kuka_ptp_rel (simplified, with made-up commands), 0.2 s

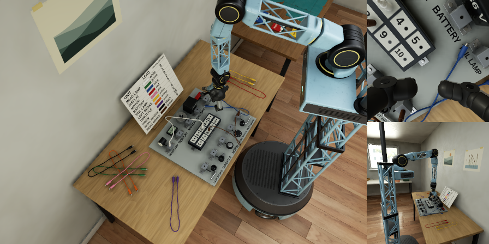R joints -3 71 -6 114 136 8 -77, 550 -18 147, 1 1 -100, 53 -85 0, 24, tips 0 -25 158, 30 124 157, 0 22 160, -30 125 157. Torso joints 942. Base. Camera 468 1057 1657, 13 -51 -85, -97 -26 0

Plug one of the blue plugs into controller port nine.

PTP_REL {A1 -1.95, A2 3.03, A3 -4.39, A4 2.20, A5 8.21, A6 13.44, A7 -4.87}
SET_torso({t1 1.3})
